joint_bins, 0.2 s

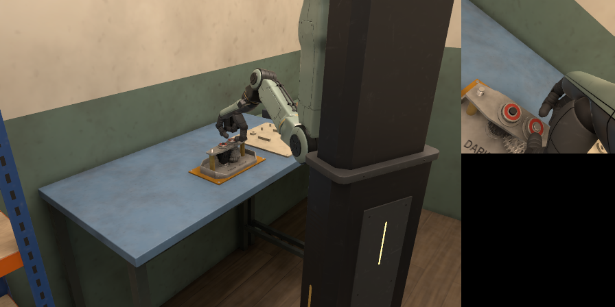R joints 7 -6 117 18 -79 -28, 510 28 87, 0 0 -100, 92 40 0, 17, tips 23 30 129, 23 82 130, 8 52 88, -13 48 78. Torso joints 778. Base. Camera -642 552 593, 83 -37 -40, -42 -91 -2

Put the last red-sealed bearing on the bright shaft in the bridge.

128 128 128 128 128 128 21 127 131 127 128 126 128 128 128 128 128 128 128 128 128 128 128
